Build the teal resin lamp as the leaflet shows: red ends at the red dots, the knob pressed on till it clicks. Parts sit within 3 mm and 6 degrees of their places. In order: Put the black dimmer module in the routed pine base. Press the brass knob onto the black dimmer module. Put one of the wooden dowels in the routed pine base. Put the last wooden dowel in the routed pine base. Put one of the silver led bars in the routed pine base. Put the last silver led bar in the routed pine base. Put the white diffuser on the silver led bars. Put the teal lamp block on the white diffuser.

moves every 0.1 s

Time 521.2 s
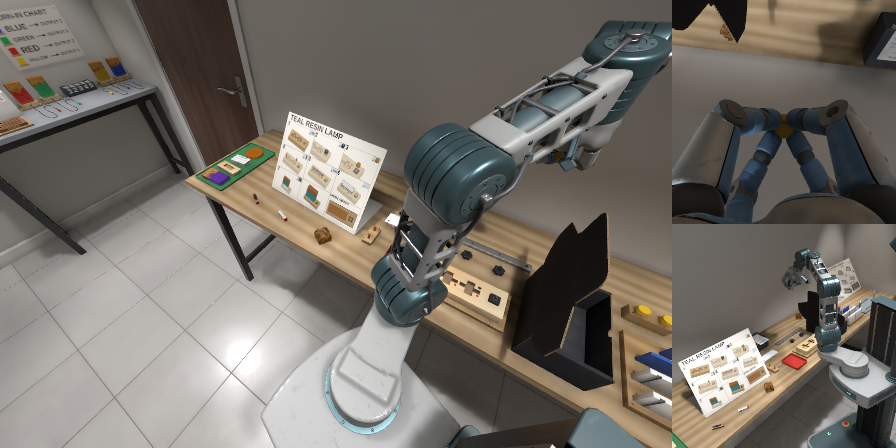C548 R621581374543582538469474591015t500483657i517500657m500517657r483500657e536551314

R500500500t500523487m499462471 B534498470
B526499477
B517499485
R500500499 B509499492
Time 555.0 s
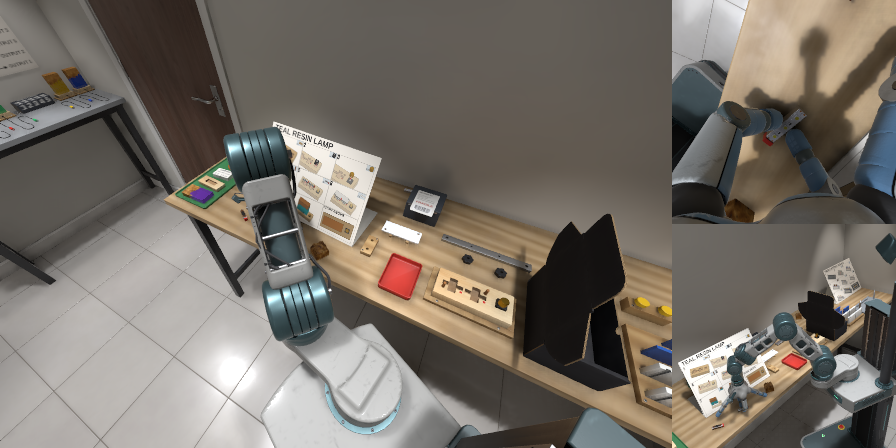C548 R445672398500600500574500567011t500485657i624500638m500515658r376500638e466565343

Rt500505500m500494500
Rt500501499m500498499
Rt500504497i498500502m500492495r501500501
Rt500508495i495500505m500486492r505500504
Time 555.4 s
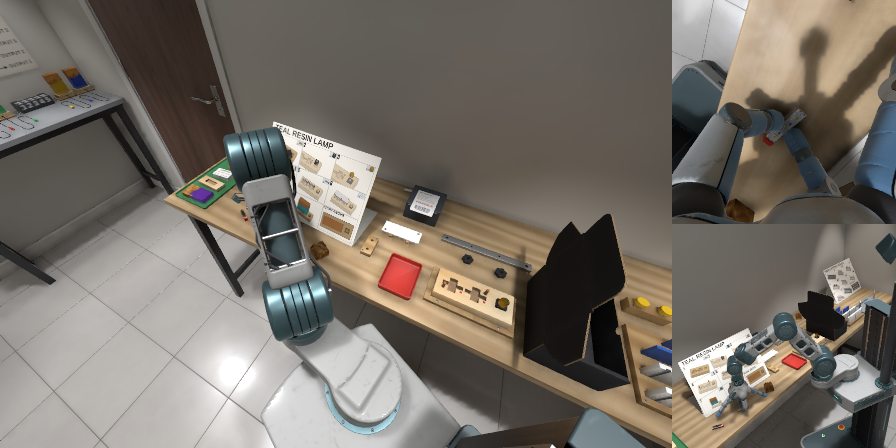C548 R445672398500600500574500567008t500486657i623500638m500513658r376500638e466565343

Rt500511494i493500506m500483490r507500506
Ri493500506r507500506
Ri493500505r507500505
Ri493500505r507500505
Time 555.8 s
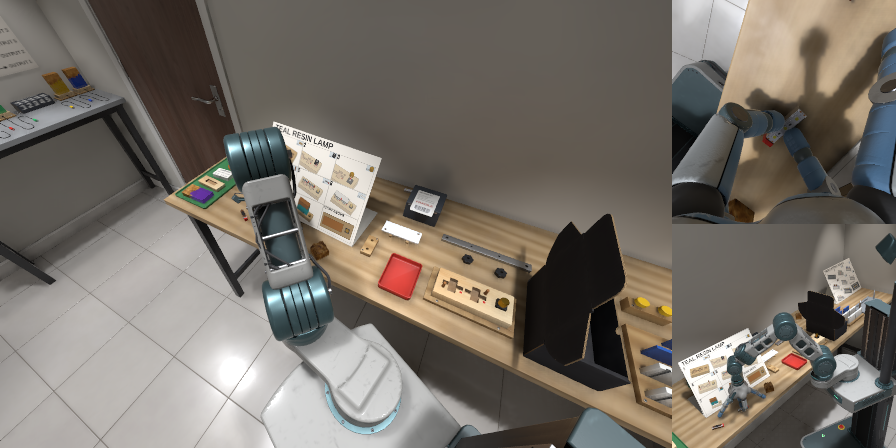C548 R445672398500600500574500567007t500487657i615500645m500513657r385500646e466565343

Ri493500505r507500505
Ri493500505r507500505
Ri493500505r507500505
R501495500i493500504r507500504
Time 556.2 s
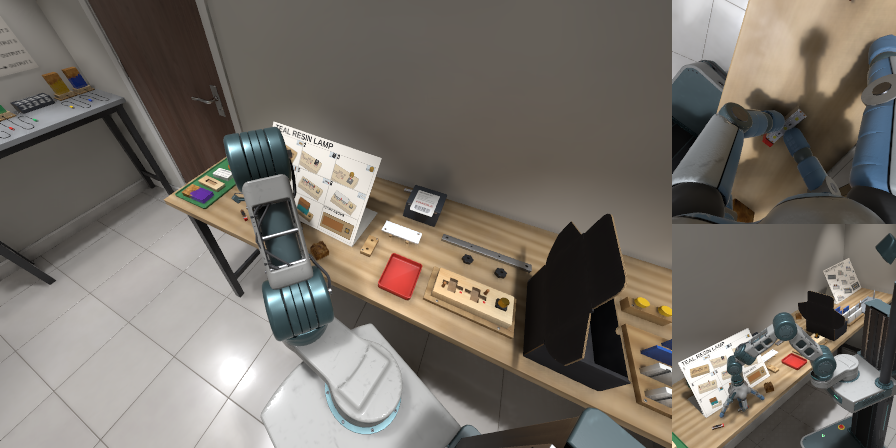C548 R445672398500600500574500567007t500487657i608500651m500513657r392500651e466565343

R502485500
R508473499
R519464497i495500502r504500502
R532461495500499500500i495500503r505500502
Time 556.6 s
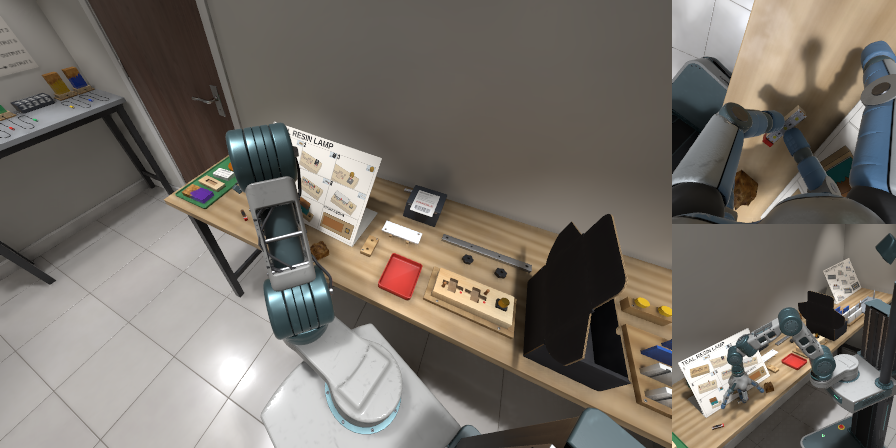C548 R449662397500600500574500567007t500487657i602500653m500513657r397500653e470561338

R545462493500498500500
R554467491499497500500
R559473489499496499500
R561478487499496499500r501500501
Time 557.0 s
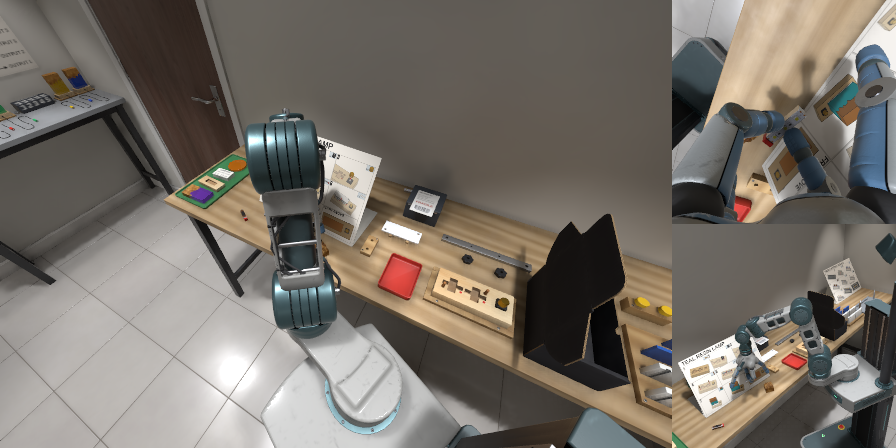C548 R474646393500600501571500571007t500487657i599500656m500513657r402500655e481554327

R562481485499496500500
R562484483499496500500i501500499
R563487482499496499500
R562489480499496499500
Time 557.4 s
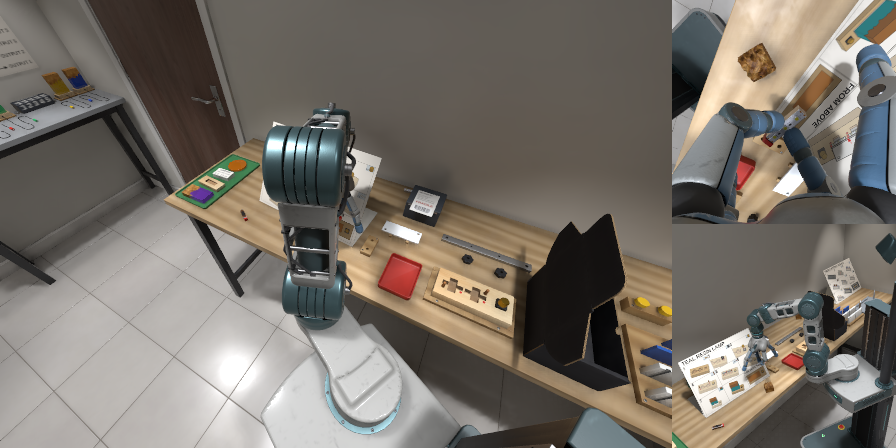C548 R497640387499600501567500574007t500487657i599500655m500513657r402500656e490551318

R562491478499496499500i498500500
R562493476499496499500
R561495475499496499500
R561497473499496500500
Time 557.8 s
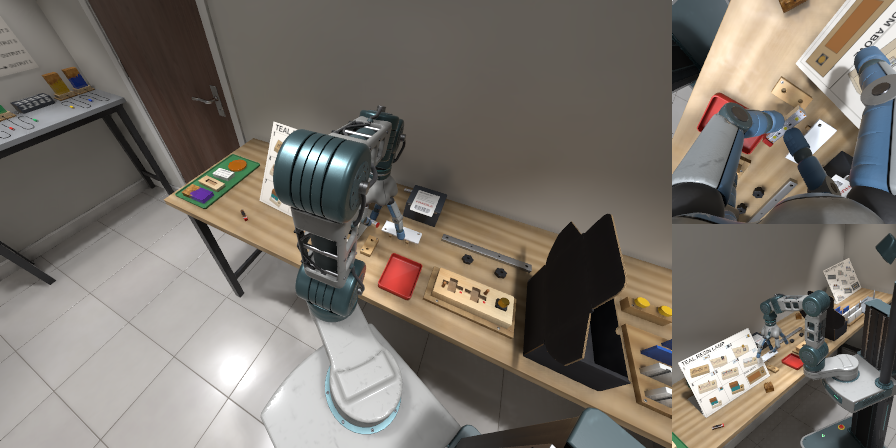C548 R527636376500600501561500579007t500487657i597500655m500513657r403500656e496551313

R561498472499496500500e510500502
R560500470499496499500
R558502469499496499500
R558504468499496499500
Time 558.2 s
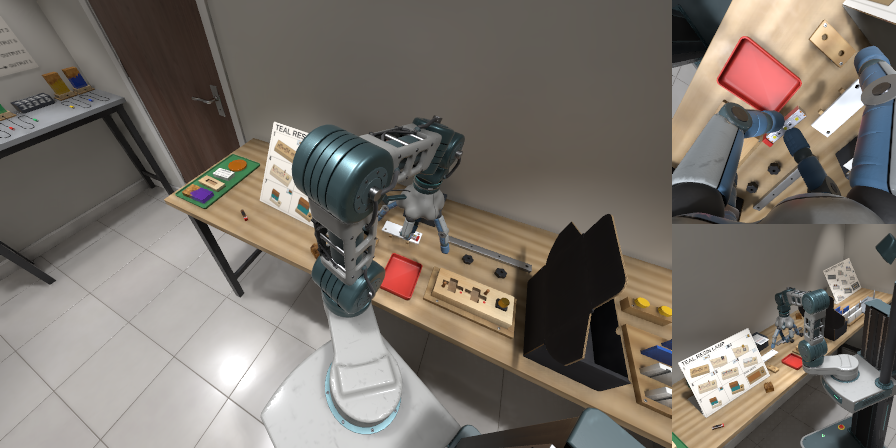C548 R549636365499600500557500582007t500487657i597500655m500513657r403500656e502551315

R558506467499496499500
R556509465500496499500
R554512464500496500500
R553518464499496500500
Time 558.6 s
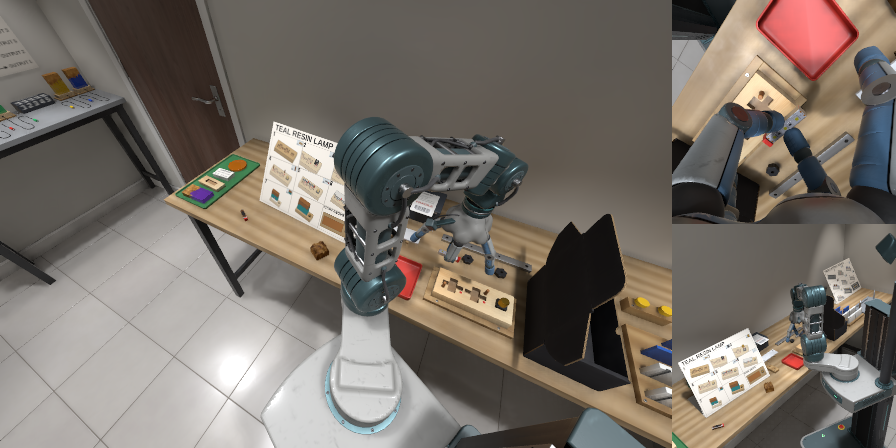C548 R576641348499600500551500586007t500487657i597500655m500513657r403500656e513551318

R550523465499496499500
R543529469500497499500
R533534475500498499500
R522534483
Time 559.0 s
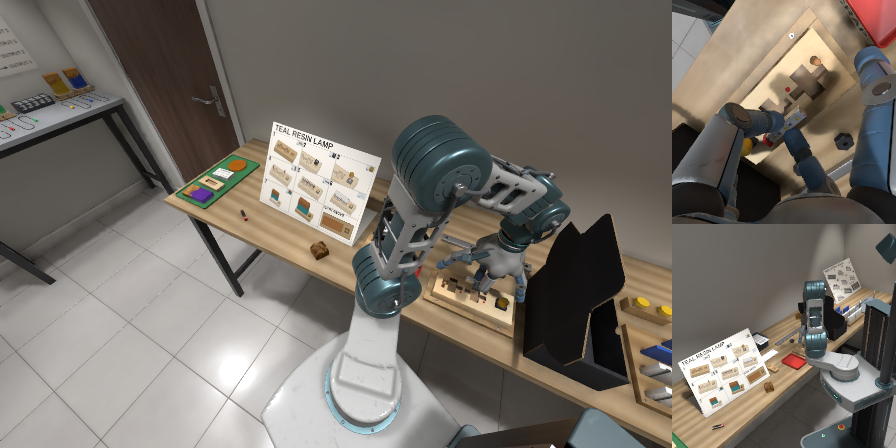C548 R593654336499600500547500588007t500487657i597500655m500513657r402500656e532551321

R511528492
R503518497
hold
hold
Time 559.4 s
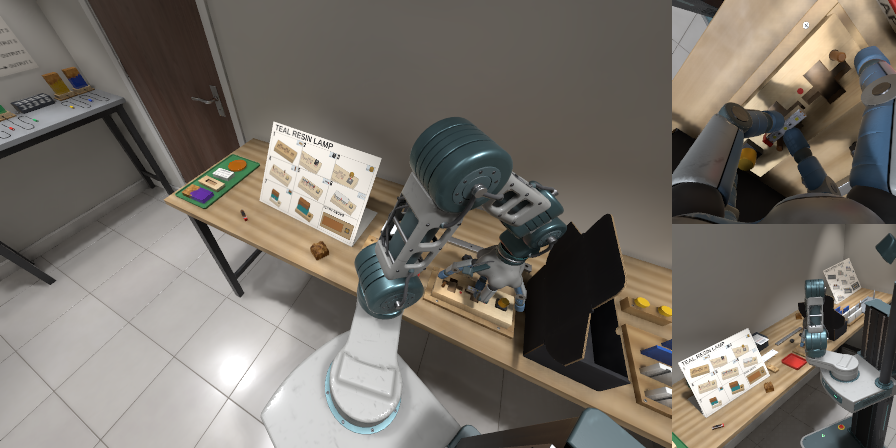C548 R595660335500600500547500588007t500487657i597500655m500513657r402500656e539552321

hold
R500500500
R500501500500499500500
R500503500502499499500
R499505500502499499500
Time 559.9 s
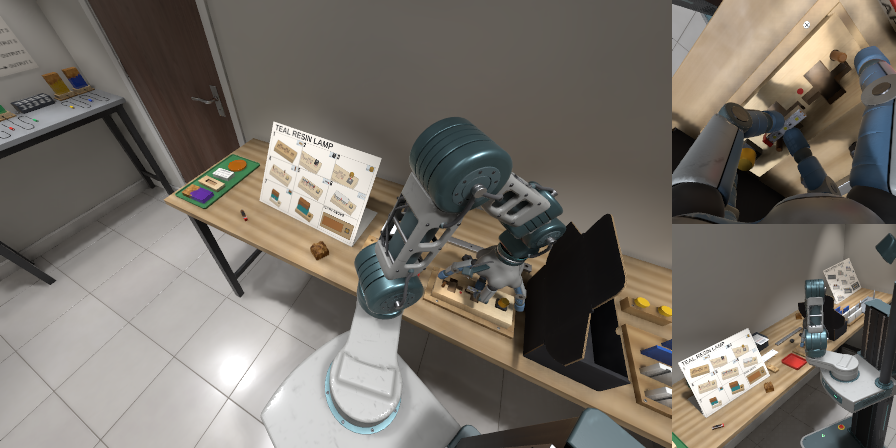C548 R595661335500600500546500589007t500487657i597500655m500513657r402500656e538552321

R499506500502499499500
R500506500
R500506500
R500505500
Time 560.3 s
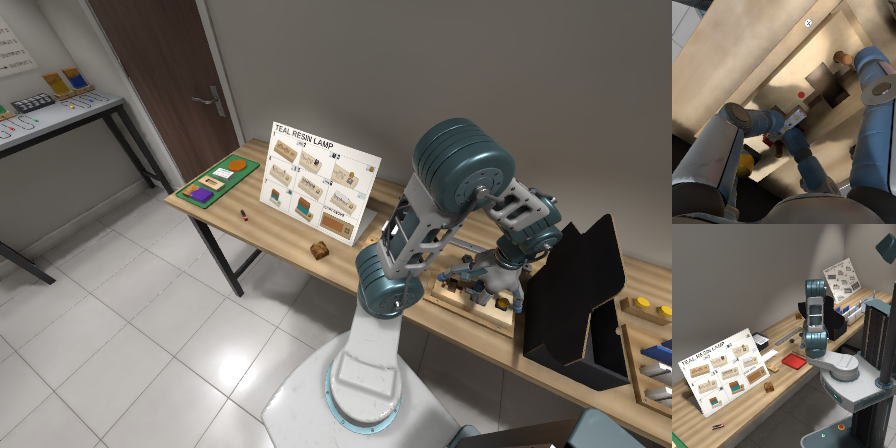C548 R595664335501600503546497589007t500487657i597500655m500513657r402500656e540553321

hold
hold
Rt500496499i506500497m500503500r495500497
Ri507500496r493500496
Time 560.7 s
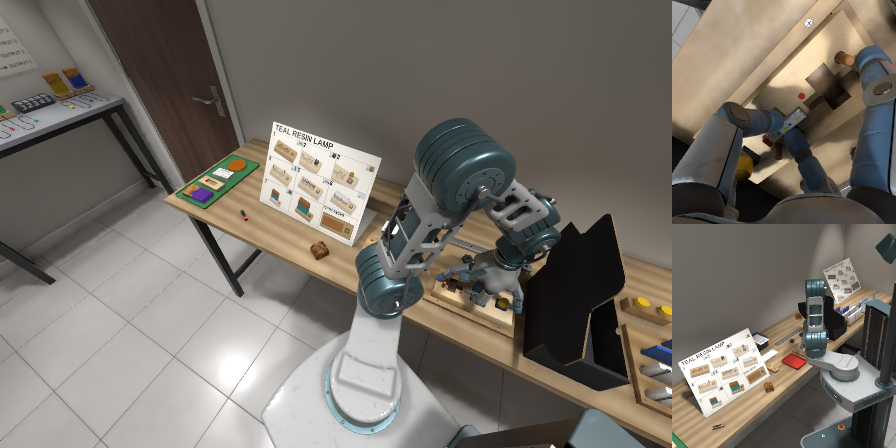C548 R595664335501600503546497589010t500485656i600500654m500514657r400500655e540553321

Rt500496499i507500496m500503500r493500496
Rt500496500m500503500r498500499
Rt500498501i500500501m500503500r501500501
Rt500499502m500502500r502500501
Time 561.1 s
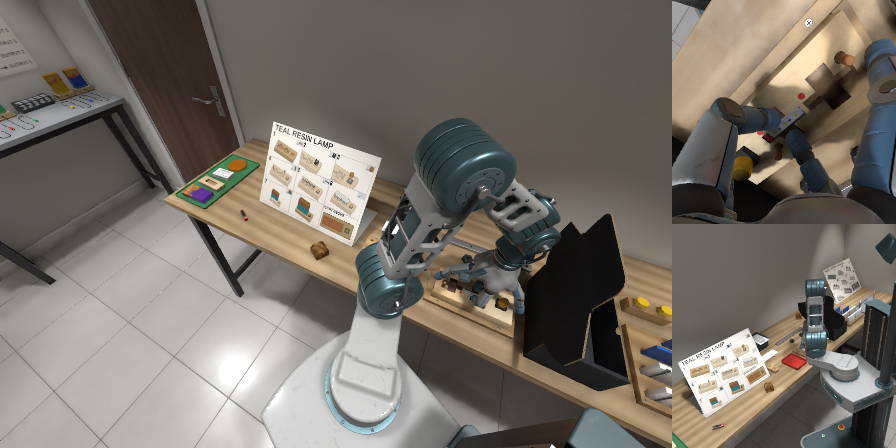C548 R595664335501600503546497589015t500482656i604500652m500516657r396500653e540553321

Rt500503501m500503501
Rt500504501m500503502
Rt500503501
Rt500499501
Rt500497500i500500499
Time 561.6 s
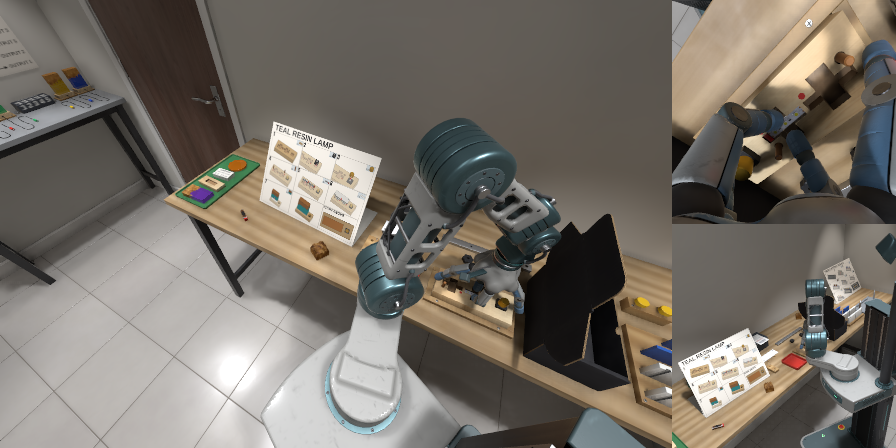C548 R595664335501600503546497589013t500486657i603500653m500517657r398500653e540553321

hold
R500500500i499500500m500504502
R500495500t500498500m500504501
R500488500t500497500
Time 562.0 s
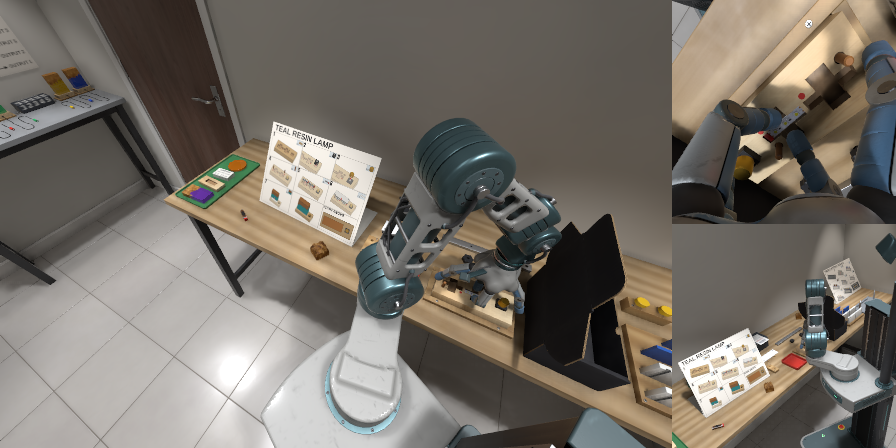C548 R595663335501600503546497589017t500483657i603500653m500519658r398500653e539553321

R500481500t500499500m500501500
R500478500m500498499
R500481500
R500486500
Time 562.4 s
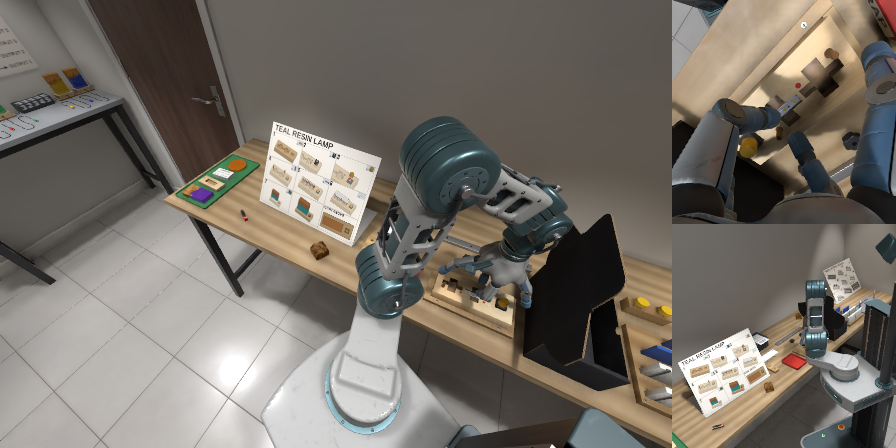C548 R595655335501600503546497589019t500482657i602500653m500519658r398500653e534552320

R500493500i501500500
hold
hold
Rt500488500i493500504m500493500r508500504
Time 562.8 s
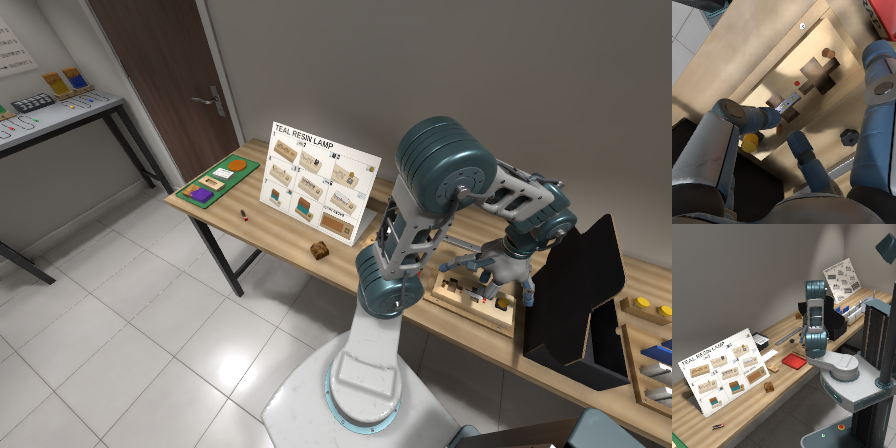C548 R595653335501600503546497589018t500482657i603500653m500518658r398500653e533551320

Rt500486501i495500502m500486493r505500502
Rt500472507i484500507m500486493r515500506
Rt500472505i484500506m500486492r513500505
Rt500471503i484500506m500487491r513500504
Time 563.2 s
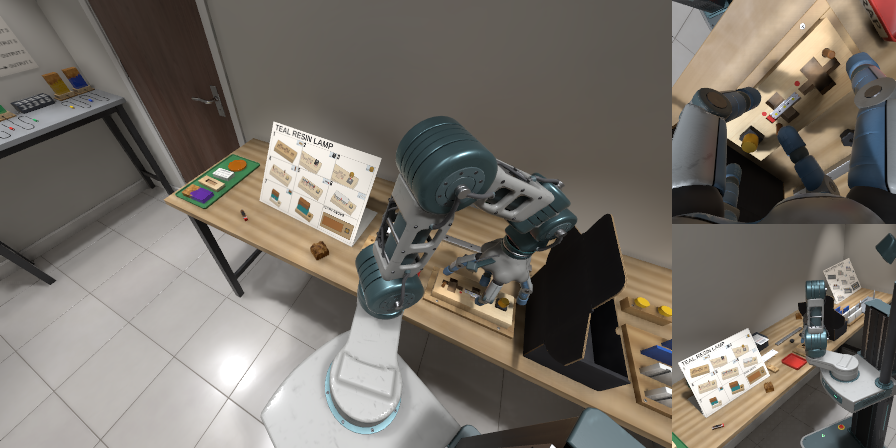C548 R595653335501600503546497589033t500450663i587500660m500502650r412500659e533551320

Rt500470499i483500505m500487491r509500502
Rt500471497i483500504m500487490r507500501
Rt500471494i483500503m500488490r507500501
Rt500471491i483500502m500489489r507500501
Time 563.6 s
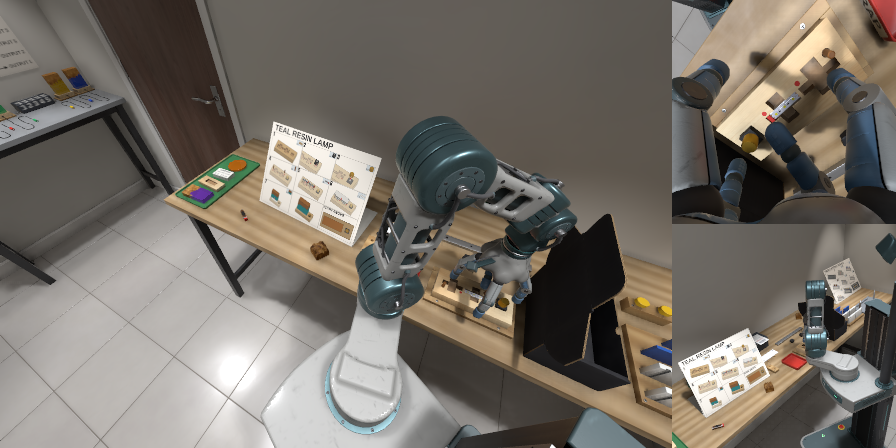C548 R595653335501600503546497589052t500418660i571500664m500489640r420500661e533551320

Rt500472488i483500501m500490489r507500501
Rt500473485i483500501m500493491r506500500
Rt500475482i483500500m500495492r505500500
R500498500i486500499m500497494r505500500
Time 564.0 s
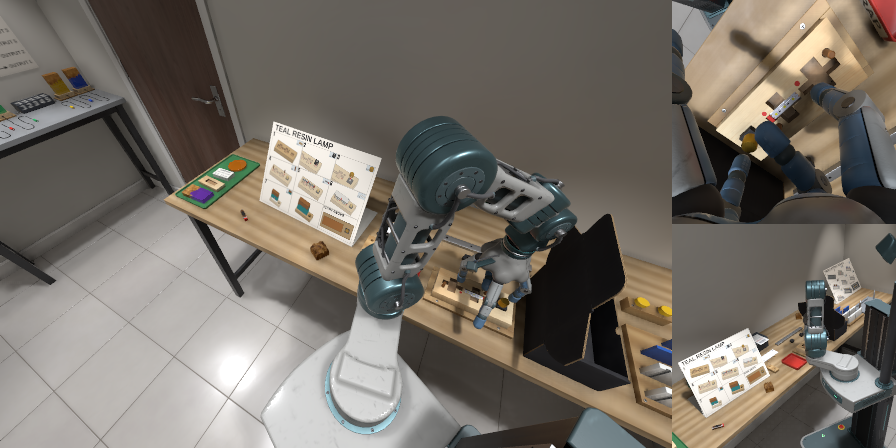C548 R595653335501600503546497589081t500379640i548500665m500479628r428500661e533551320

R500489501m500498494r505500500
R500478501i494500498m500498495r505500499
R500464503501500500500i495500498m500499495r505500499
R500454506502500499500i495500498m500499495r505500499
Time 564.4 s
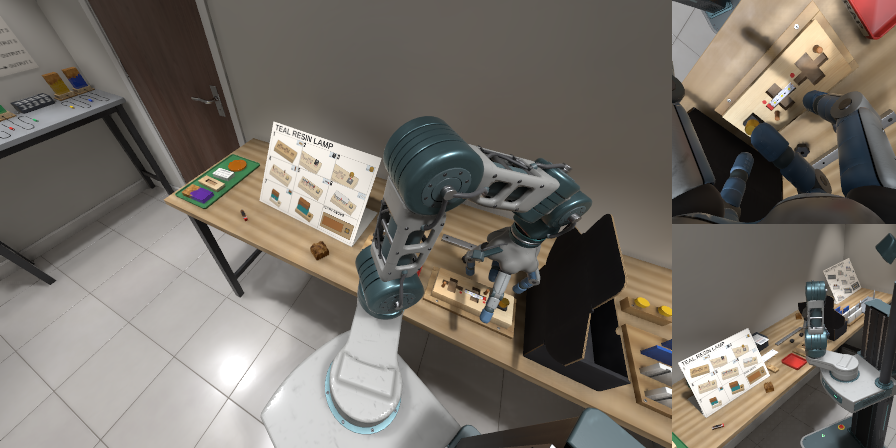C548 R595644335501600503546496589083t500375637i540500663m500477622r434500661e529551319

R498454515505500497500i495500498m500499495r505500499
R494460527508499495500i495500498m500499495r506500499
R490471541511499493500i495500498m500499495r505500499
R486481553513499492500i495500497m500500495r505500499
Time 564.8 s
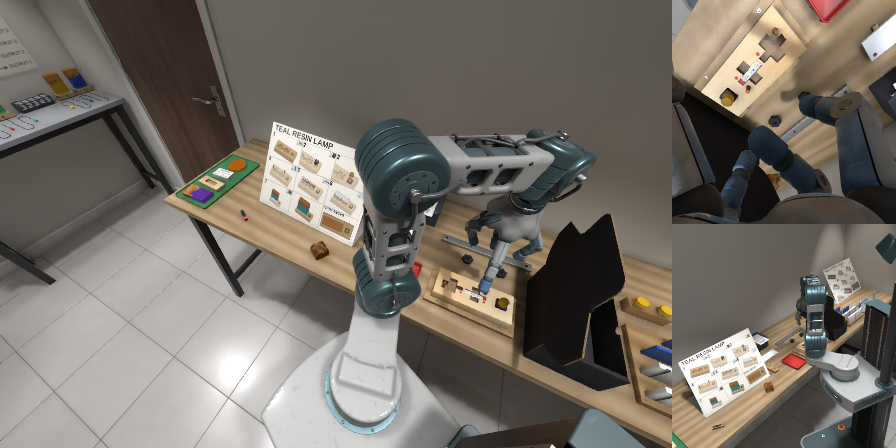C548 R592626350511598516544481588081t500375637i534500661m500476616r440500659e519551317

R484491561512499493500i495500497m500500495r505500498
R483498564511499494500i495500497m500500495r505500498
R484503565509499495500m500500495r504500499
R485506566507499496500m500500495
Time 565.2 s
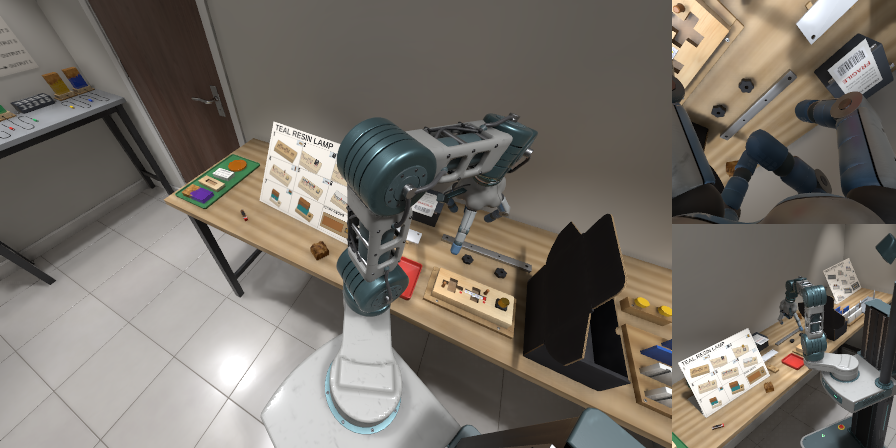C548 R585625377518594529541466585081t500375637i529500658m500476609r446500658e514551318

R487509567504499498500m500500495
R488511567m500500495
R488513567500499500500m500500495
R488515567498498501500m500500495
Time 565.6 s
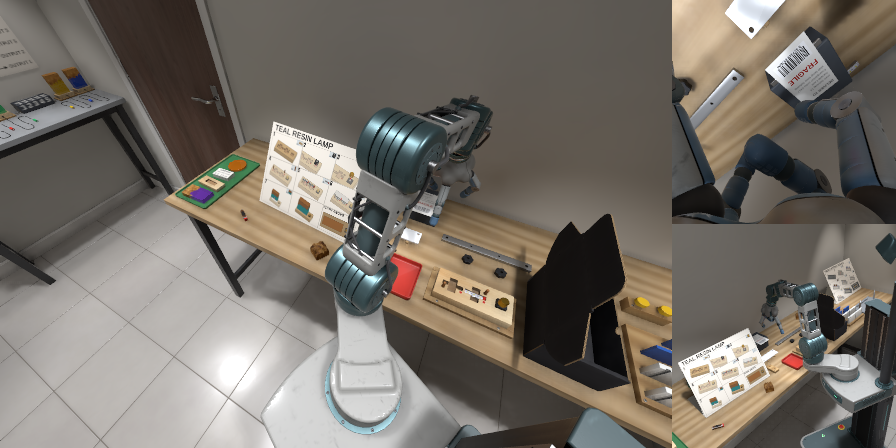C548 R580630405518594530540466585081t500375637i529500658m500476604r446500658e522552330

R488517567497498502500m500501495
R489520566496499503500m500501496
R488523565495499504500m500501497
R487525564495499504500
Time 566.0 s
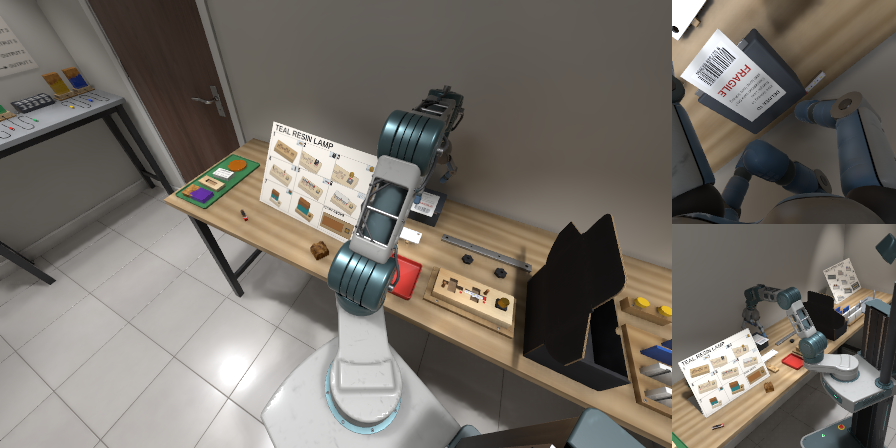C548 R575637429513596523540474588082t500375637i529500658m500476599r446500658e531563352

R484530560495499504500m500500499
R482535553496499504500
R481539537
R484539521500500501500
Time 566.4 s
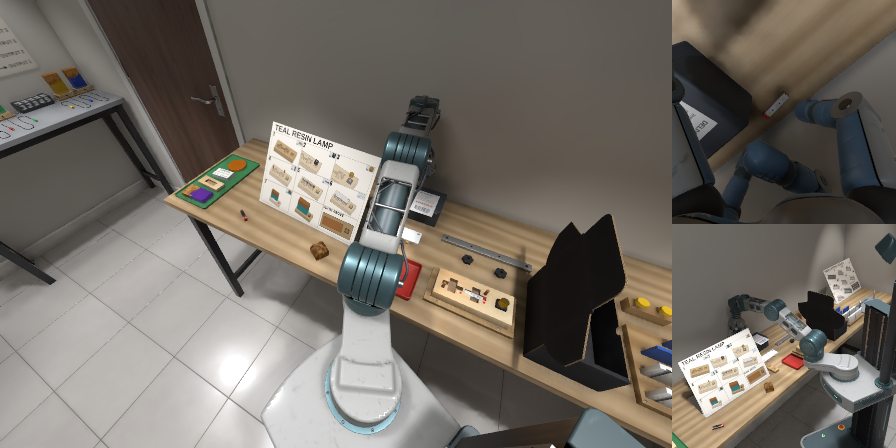C548 R566653451507598516541483590082t500375637i529500658m500477598r446500658e536583372

R490531509
R499524502
R503514500
hold
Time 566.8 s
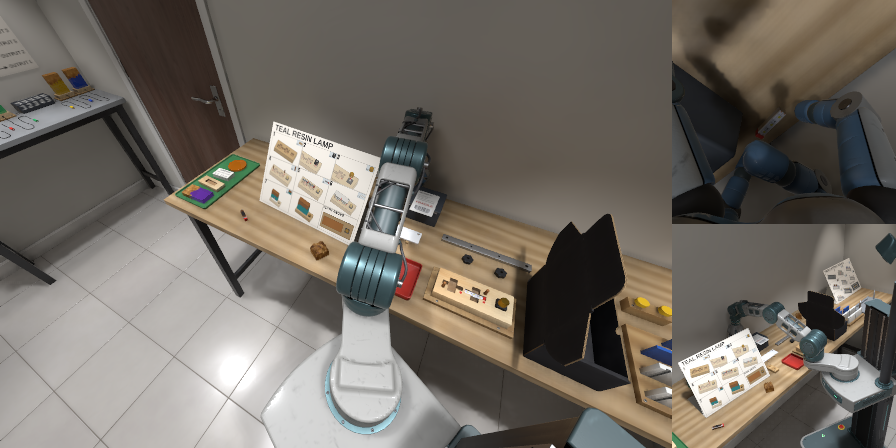C548 R566662453507598516541482590082t500375637i529500658m500477598r446500658e536587375

hold
hold
hold
R501502500
R503504499
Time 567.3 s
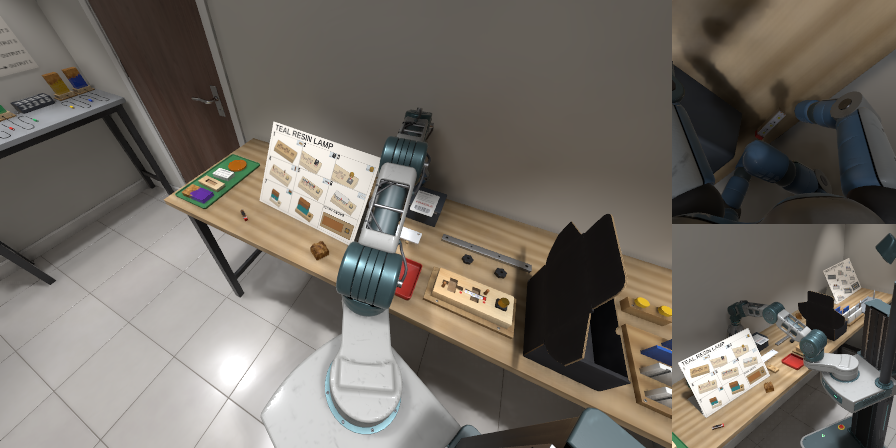C548 R566662453507598516541482590082t500375637i529500658m500477598r446500658e536587375

R504505499
R504504500
R503504500
R503504500
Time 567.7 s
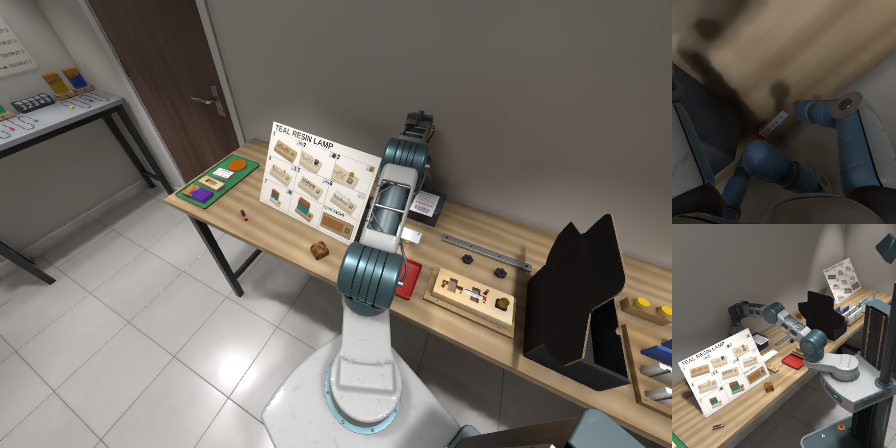C548 R567664452507598516541482590082t500375637i529500658m500477598r446500658e537588375

R503504499
R503504499
R503505499
R504505500
